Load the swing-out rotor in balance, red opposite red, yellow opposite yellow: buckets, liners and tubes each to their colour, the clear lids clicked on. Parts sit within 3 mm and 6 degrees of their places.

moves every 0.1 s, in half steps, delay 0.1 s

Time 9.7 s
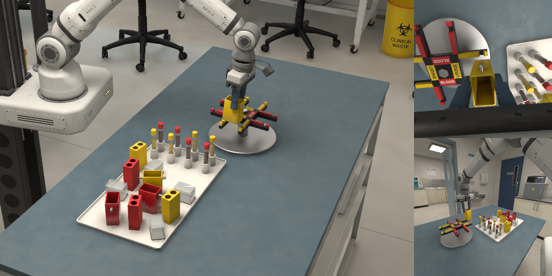C532 R527731670493600503453500412035e451629688

R500502500
hold
hold
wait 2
R497504500
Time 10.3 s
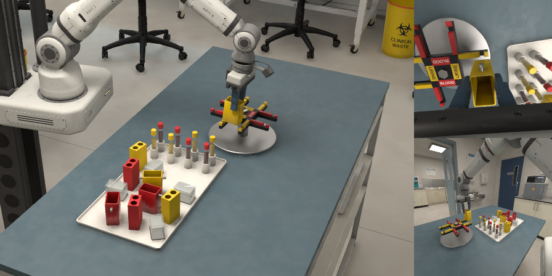C532 R527731670493600503453500412035e451630688

R497510500
R499512502
R500508500
R501506498
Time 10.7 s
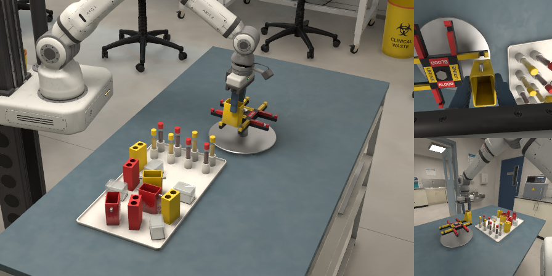C532 R527734670493600503453500412035e452630688

R503506497
R501512498500500497500
R496520502498500496500
R495532503496500492500
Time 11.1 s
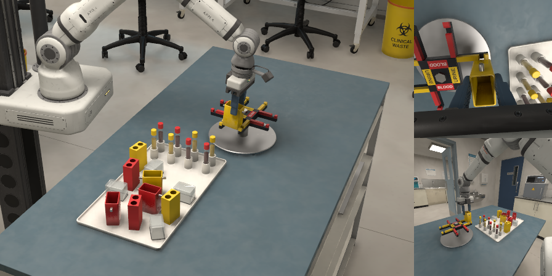C532 R527736670494600503453500412035e453631688

R495544503495500491500
R496552502496500492500
R496552502498500496500
R499540502
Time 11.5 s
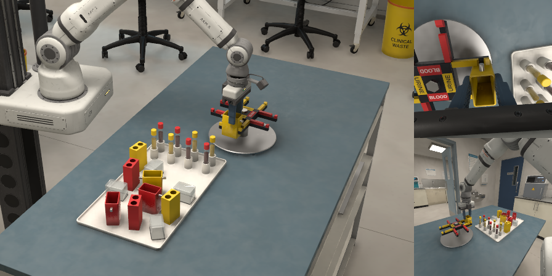C532 R526745671500600500453500412035e453631688

R500524500
R500512500
hold
R500500500
